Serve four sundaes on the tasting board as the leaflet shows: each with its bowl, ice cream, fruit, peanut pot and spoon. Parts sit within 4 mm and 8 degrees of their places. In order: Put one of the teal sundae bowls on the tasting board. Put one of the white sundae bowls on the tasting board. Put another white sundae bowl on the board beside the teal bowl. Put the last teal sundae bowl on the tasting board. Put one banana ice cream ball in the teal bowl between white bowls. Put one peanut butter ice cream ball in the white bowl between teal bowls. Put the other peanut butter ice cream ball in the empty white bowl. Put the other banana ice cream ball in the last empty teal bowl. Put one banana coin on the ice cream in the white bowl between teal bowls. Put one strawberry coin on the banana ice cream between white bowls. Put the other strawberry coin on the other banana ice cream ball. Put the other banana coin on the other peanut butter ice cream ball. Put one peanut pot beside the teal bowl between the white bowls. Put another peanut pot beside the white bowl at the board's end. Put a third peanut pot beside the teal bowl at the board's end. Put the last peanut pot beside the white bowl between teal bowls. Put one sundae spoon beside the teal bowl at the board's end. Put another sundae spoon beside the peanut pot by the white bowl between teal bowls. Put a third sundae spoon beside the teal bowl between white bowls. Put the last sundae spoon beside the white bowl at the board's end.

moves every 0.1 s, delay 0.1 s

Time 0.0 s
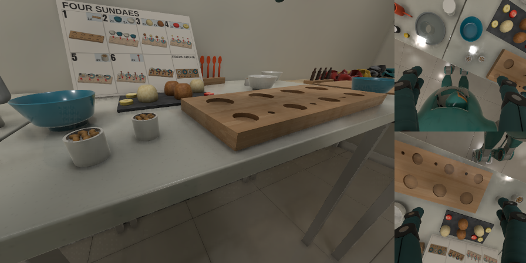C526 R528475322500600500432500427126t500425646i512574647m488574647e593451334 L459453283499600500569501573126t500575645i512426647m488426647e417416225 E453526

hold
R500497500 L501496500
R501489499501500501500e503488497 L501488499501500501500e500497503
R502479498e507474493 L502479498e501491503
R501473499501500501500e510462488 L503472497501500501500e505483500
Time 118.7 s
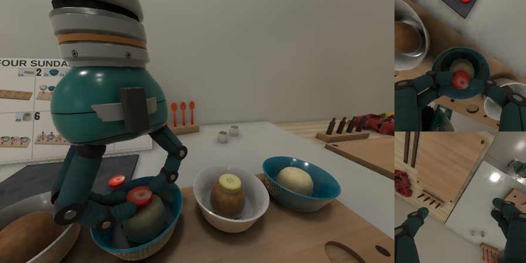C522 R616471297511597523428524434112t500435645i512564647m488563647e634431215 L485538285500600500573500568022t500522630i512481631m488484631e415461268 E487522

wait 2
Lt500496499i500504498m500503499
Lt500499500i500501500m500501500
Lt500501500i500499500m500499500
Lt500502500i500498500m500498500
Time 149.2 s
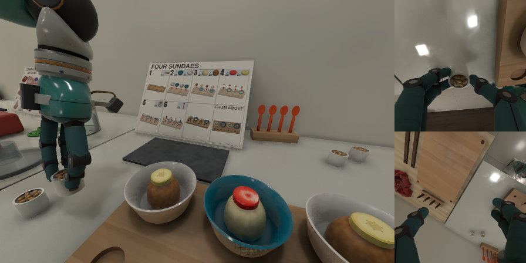C522 R635471226522597513404524483112t500435645i512564647m488563647e606431147 L452537299486597478583500444028t500522645i512476647m488478646e391459292 E519522

L527461484500496500500
L535471479499495501500
L542482475499494501500e534490519
L545491473499495500500e540492520
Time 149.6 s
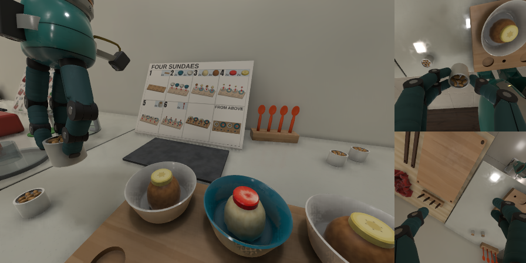C522 R635471226522597513404524483112t500435645i512564647m488563647e606431148 L466520290487597478587500451028t500522645i512476647m488478646e402452297 E519522

L546497473500496500500e544496520
L546501473500495500500e548499519
L547502473499495499500e549500515
L546508473499495499500e550503512
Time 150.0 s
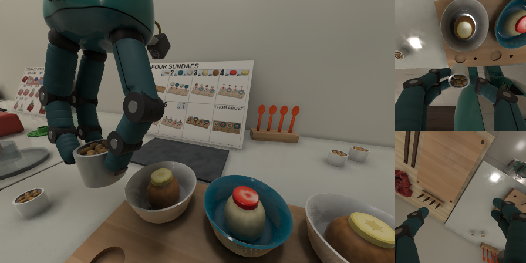C522 R635471226522597513404524483112t500435645i512564647m488563647e606431148 L484518280488597478590501457028t500522645i512476647m488478646e418450304 E519522

L543515475500495499500e549506509
L535529479500495500500e543515507
L526539484500495500500e535522506
L516541490500497499500e523524504
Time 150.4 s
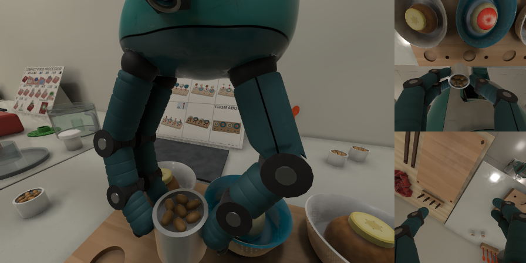C522 R635471226522597513404524483112t500435645i512564647m488563647e606431148 L502526269490597476593501463028t500522645i512476647m488478646e439454308 E519522

L508538495499498499500e513523504
L503522499500499499500e505513502
hold
hold
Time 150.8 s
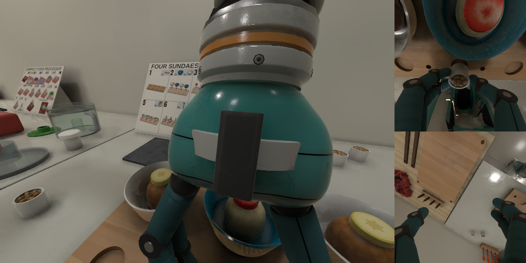C522 R635471226522597513404524483112t500435645i512564647m488563647e606431147 L507541266491597476594500467028t500522645i512476647m488478646e447463310 E519522

hold
L500500500
hold
L500501500501500500500
L500504499504500500500
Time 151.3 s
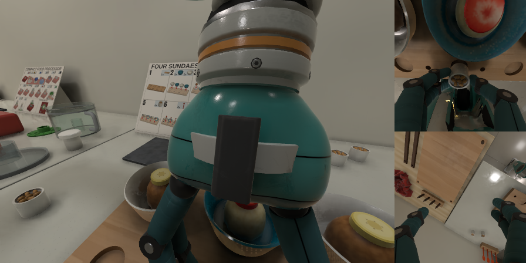C522 R635471226522597513404524483112t500435645i512564647m488563647e606431147 L507541266492597476594500467028t500522645i512476647m488478646e447462310 E519522

L500506499504500500500
L500507500502500500500
L499508500
L500508500
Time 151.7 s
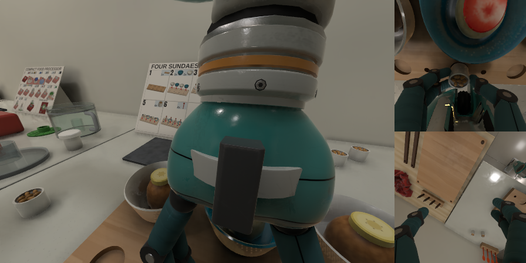C522 R635471226522597513404524483112t500435645i512564647m488563647e606431148 L507543266492598480594501467028t500522645i512476647m488478646e449463310 E519522

L500505500
L500502500
hold
L500500500
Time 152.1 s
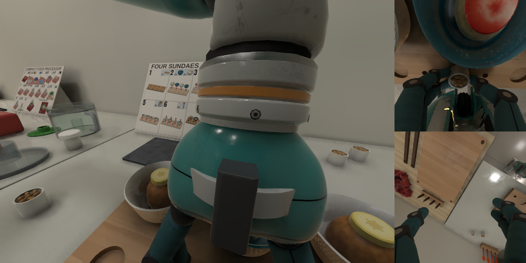C522 R635471226522597513404524483112t500435645i512564647m488563647e606431148 L507545266492598480594501467028t500522645i512477647m488478646e449464310 E519522

hold
Lt500496499i500503499m500503499
Lt500501500i500501500m500501500
Lt500502500i500499500m500498500
Lt500503500i500497500m500497500
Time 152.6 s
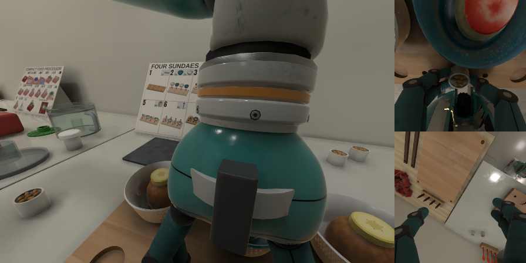C522 R635471226522597513404524483112t500435645i512564647m488563647e606431148 L507545266492598480594501467030t500524645i512476647m488477647e449464310 E519522

Lt500503500i500496500m500496500
Lt500505500i500495500m500495500
Li500497500
hold
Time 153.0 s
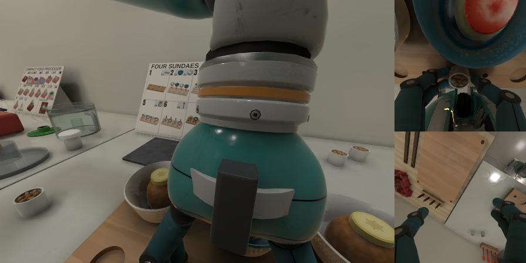C522 R635471226522597513404524483112t500435645i512564647m488563647e606431148 L507545266492598480594501467039t500528646i512472647m488473647e449464310 E519522

hold
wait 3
L500495500t500504500i500496500m500496500
L500488500
L498482501
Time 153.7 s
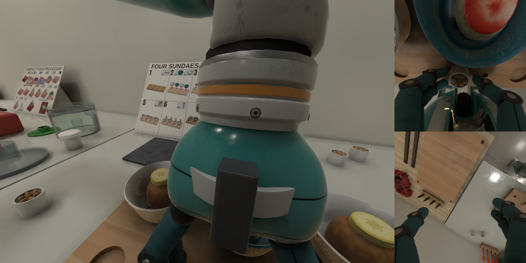C522 R635471226522597513404524483112t500435645i512564647m488563647e606431147 L507544266492598480594501467045t500532646i512469647m488470647e448463309 E519522

L494479502
L483474507
L471471513
L460478517499500500500
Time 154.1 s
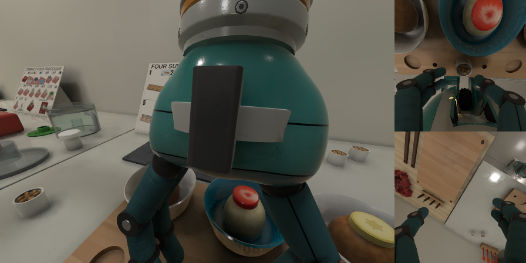C522 R635471226522597513404524483112t500435645i512564647m488563647e606431148 L502533268492598480594501467049t500534645i512467647m488468647e438456309 E519522

L454488520e444490490
L453495521e444493486
L453498521499500501500e445497482
L452499521e446499478
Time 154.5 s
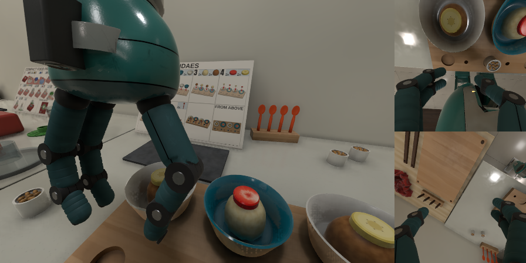C522 R635471226522597513404524483112t500435645i512564647m488563647e606431147 L482528277492597479594500467049t500534645i512467647m488467647e412453302 E519522

L452500521e449499475
L452501521499501500500e453499472
L452501521
L452502521500500501500
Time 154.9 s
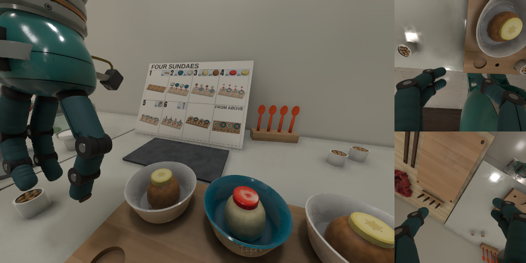C522 R635471226522597513404524483112t500435645i512564647m488563647e606431147 L460528286493597477594499466049t500534645i512467647m488467647e391453290 E519522

L452506520499500501500
L455513520
L460521519
L470527514
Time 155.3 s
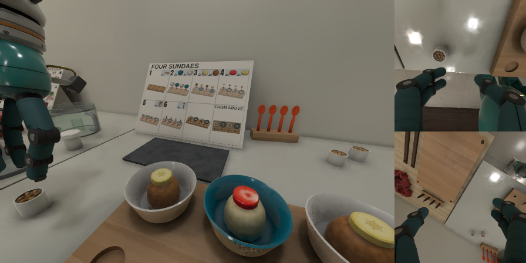C522 R635471226522597513404524483112t500435645i512564647m488563647e606431147 L442531294492597476594499466049t500534645i512467647m488467647e381453280 E519522

L480528509
L491518504
L498506501
hold
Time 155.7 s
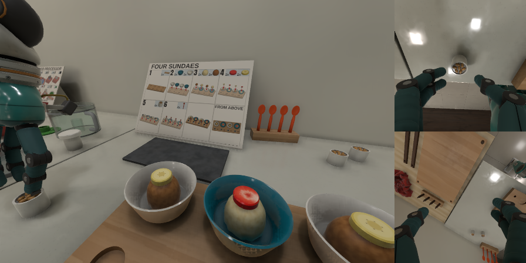C522 R635471226522597513404524483112t500435645i512564647m488563647e606431147 L432542298492597476594500466049t500534645i512467647m488467647e378456278 E519522

hold
L500500500
L500501500
L500508500
L500516500499499500500
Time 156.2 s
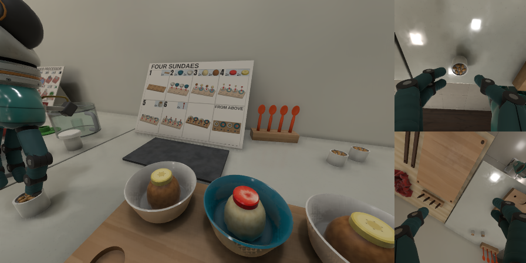C522 R635471226522597513404524483112t500435645i512564647m488563647e606431147 L432542298492597476594500466049t500534645i512467647m488467647e378456278 E519522

L501516500
L501512500e504500505
L500510500e502500503
L500508500
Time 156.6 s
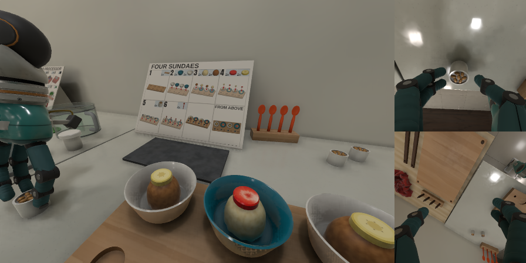C522 R635471226522597513404524483112t500435645i512564647m488563647e606431147 L432549298492597475594500467049t500534645i512467647m488467647e379458280 E519522

hold
hold
L500500500
hold
Lt500496500i500504500m500504500
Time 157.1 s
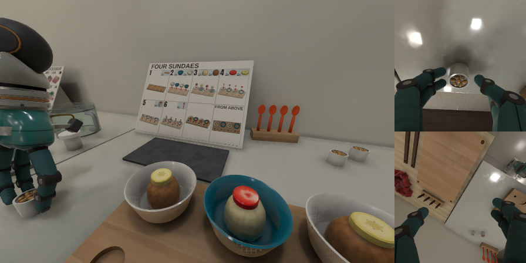C522 R635471226522597513404524483112t500435645i512564647m488563647e606431148 L432550298492597475594500467049t500534645i512467647m488467647e380459281 E519522

Lt500495500i500505500m500505500
Lt500495500i500505500m500505500
Lt500495500i500505500m500505500
Lt500495500i500505500m500505500
Lt500495500i500505500m500505500
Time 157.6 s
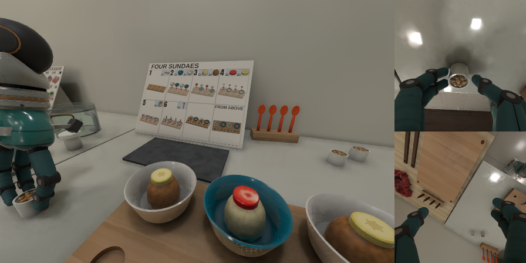C522 R635471226522597513404524483112t500435645i512564647m488563647e606431148 L432550298492597475594500467037t500528646i512473647m488473647e380459281 E519522

Lt500495500i500505500m500505500
Lt500495500i500505500m500505500
Lt500500499i500500499m500505500
L500499500t500497499i500503499m500502499
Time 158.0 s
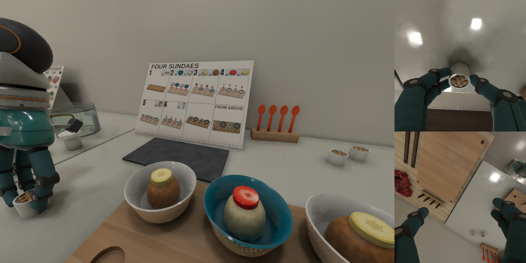C522 R635471226522597513404524483112t500435645i512564647m488563647e606431147 L432550298492597475594500467030t500524646i512476647m488478647e379459281 E519522

L500498500t500493497i500506498m500504498
L500492500t500491497m500504498
L500486500t500493498i500505499m500503499
L500479500m500504499
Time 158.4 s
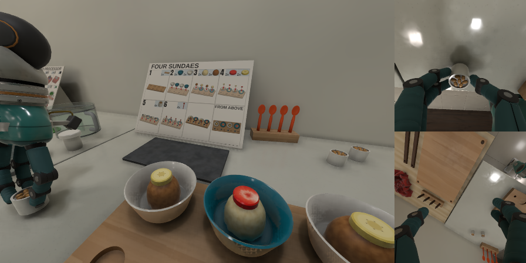C522 R635471226522597513404524483112t500435645i512564647m488563647e606431147 L432548298492597475594500467029t500523645i512477647m488478646e379458280 E519522

L500476500
L500484500i500506499
hold
hold
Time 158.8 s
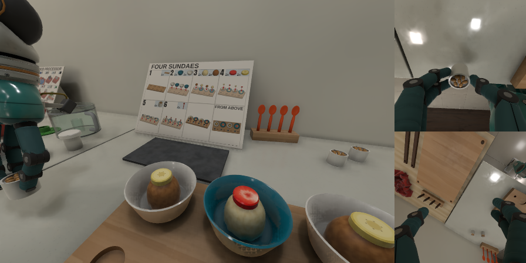C522 R635471226522597513404524483112t500435645i512564647m488563647e606431148 L432540298492597475594500467029t500523645i512477647m488478646e378455277 E519522

L500500501t500493498i500506498m500505499
L503499499
L519498491
L536496483t500492498
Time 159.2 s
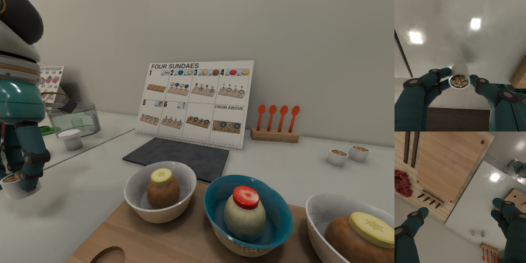C522 R635471226522597513404524483112t500435645i512564647m488563647e606431148 L436540296492597475594500467029t500523645i512477647m488478646e379456279 E519522

L545495478500501501500e524502527
L548495476e531501531
L548495476i500507498m500506498e534502531
L548495475e538504530
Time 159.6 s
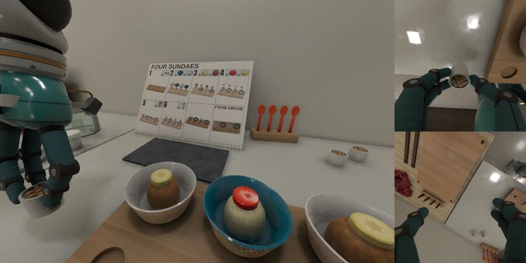C522 R635471226522597513404524483112t500435645i512564647m488563647e606431147 L454538288490597476594501466028t500523645i512477647m488478646e388456288 E519522

L548494476t500492498e543503528
L547497477499500499500e546503526
L536508482
L523515489
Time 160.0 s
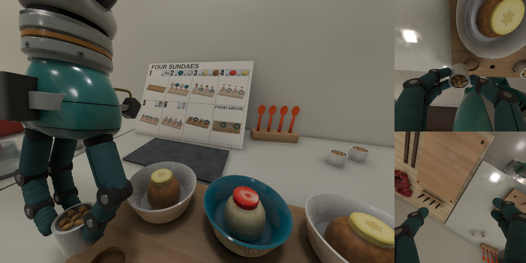C522 R635471226522597513404524483112t500435645i512564647m488563647e606431148 L476538277491596475594501466028t500523645i512477646m488478646e411459303 E519522

L511512495
hold
hold
L500500500
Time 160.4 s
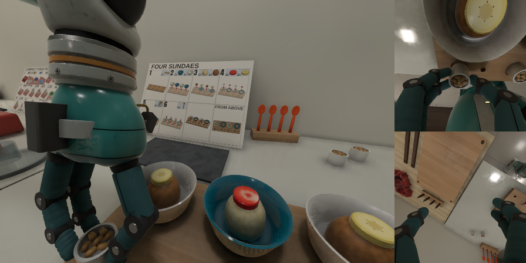C522 R635471226522597513404524483112t500435645i512564647m488563647e606431147 L479541276491596475594500466028t500523645i512477646m488478646e414461305 E519522

hold
L499503499503500499500
L499505499505500499500
L499506499
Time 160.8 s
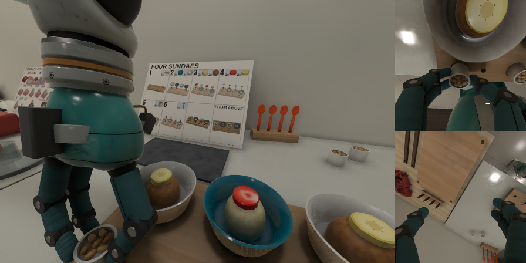C522 R635471226522597513404524483112t500435645i512564647m488563647e606431147 L478542275492597478594500466028t500523645i512477646m488478646e414461305 E519522

L500507500
L500507500
L500506500501500500500
L500504500
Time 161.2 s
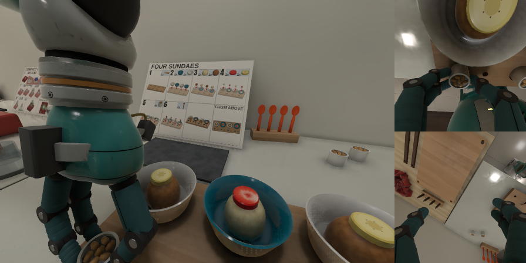C522 R635471226522597513404524483112t500435645i512564647m488563647e606431147 L478545275492598480594501466028t500523645i512477646m488478646e415463306 E519522

hold
hold
Lt500493498i500505499m500504499
Lt500498500i500502500m500501500
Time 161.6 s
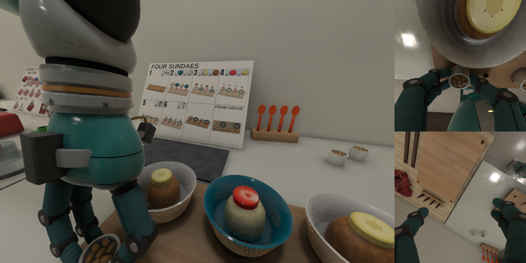C522 R635471226522597513404524483112t500435645i512564647m488563647e606431147 L478546275492598480594501466028t500523645i512477646m488478646e415464306 E519522

Lt500501500i500499500m500499500
Lt500502500i500498500m500498500
Lt500503500i500497500m500497500
Lt500504500i500496500m500496500
Lt500504500m500495500
hold
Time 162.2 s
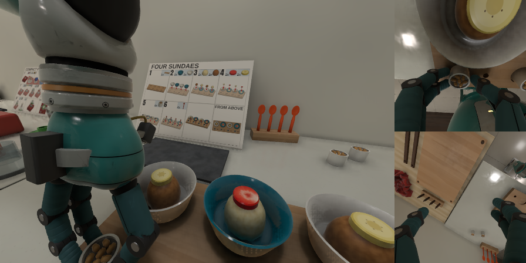C522 R635471226522597513404524483112t500435645i512564647m488563647e606431147 L478546275492598480594501466037t500527646i512473647m488474646e415464306 E519522

Lt500502500
hold
hold
hold
L500495500t500504500i500496500m500496500
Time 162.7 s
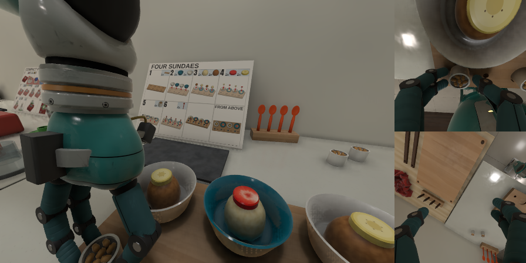C522 R635471226522597513404524483112t500435645i512564647m488563647e606431147 L478546275492598480594501466041t500530646i512471647m488471646e415464306 E519522

L500489500
L499483501i500496500
L498479503500501500500
L493473512501505499500
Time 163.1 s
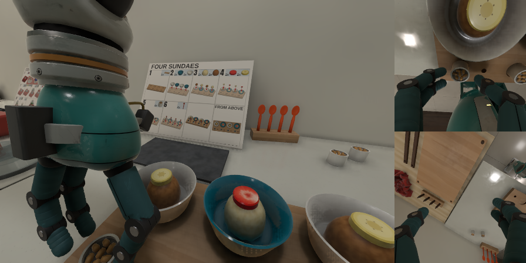C522 R635471226522597513404524483112t500435645i512564647m488563647e606431147 L478539276492598481594501466048t500533646i512467647m488468646e413459304 E519522

L486470522503508498500
L481477532504510498500e473484484
L477487538504512498500e473490483
L474494542504513498500e472496483
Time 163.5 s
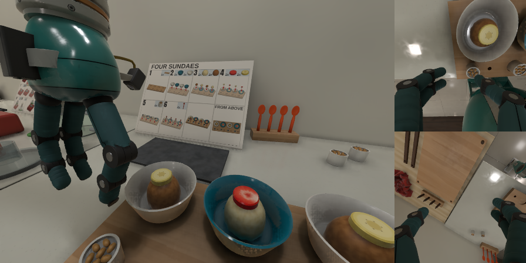C522 R635471226522597513404524483112t500435645i512564647m488563647e606431148 L472529287493599486589500454049t500534646i512467647m488468646e405454300 E519522

L474498544505513497500e474499483
L474501544505513497500
L474501544505513496500
L474505542504513496500
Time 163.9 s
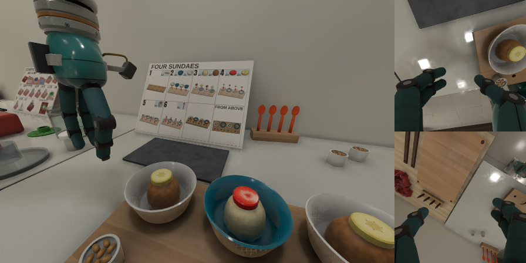C522 R635471226522597513404524483112t500435645i512564647m488563647e606431147 L458529309496600494577499436049t500534646i512467647m488468646e391454290 E519522

L476509540504512497500
L480516533504510497500
L485520525503508498500
L492514513502504499500
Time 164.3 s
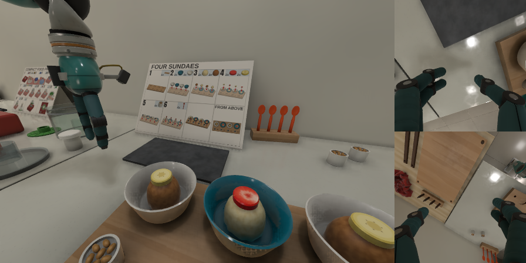C522 R635471226522597513404524483112t500435645i512564647m488563647e606431147 L449535324500600499566499425049t500534646i512467647m488468646e387457288 E519522

L498505504
L500500500501500500500
hold
hold
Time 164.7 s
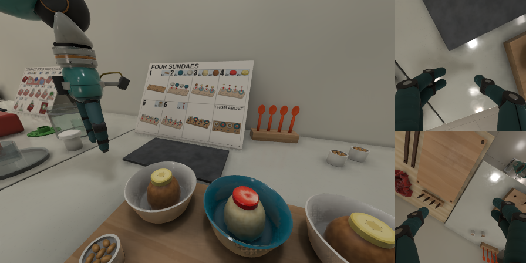C522 R635471226522597513404524483112t500435645i512564647m488563647e606431147 L449536325500600500565500424049t500534646i512467647m488468646e387457288 E519522

hold
B500501498
B500501492
B499501483
B498502473
